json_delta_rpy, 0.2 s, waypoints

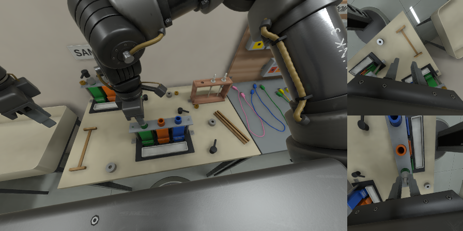R 371 70 973, 0 0 -100, -100 -7 0, 19. L 364 327 1037, 0 0 -100, 76 65 0, 33. Base. Camera 123 -10 1316, 58 -9 -81, -15 -99 0

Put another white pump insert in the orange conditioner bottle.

{"right": {"position": {"x": 8.1, "y": -14.1, "z": 35.9}}, "left": {"position": {"x": -0.5, "y": -0.3, "z": 0.2}}, "base": {"forward": 0.2, "left": 0.0, "turn_left": 0.0}}
